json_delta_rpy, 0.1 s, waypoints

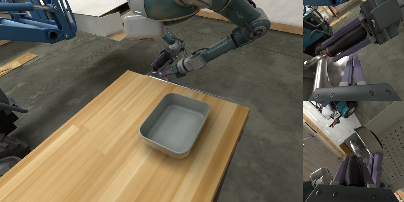R 64 -42 901, 92 40 0, -26 61 -74, 30. L 34 -38 844, 31 -76 -58, -93 -12 -35, 4. Camera 419 609 1395, -30 -66 -69, -84 53 -14

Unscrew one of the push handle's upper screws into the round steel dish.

{"right": {"position": {"x": 1.2, "y": -1.2, "z": 0.5}, "rotation": {"roll": 52.2, "pitch": 19.1, "yaw": 9.4}, "grip": 0.00}, "left": {"position": {"x": 0.3, "y": 0.0, "z": 0.6}, "rotation": {"roll": -0.2, "pitch": 0.3, "yaw": 0.1}, "grip": 0.00}}
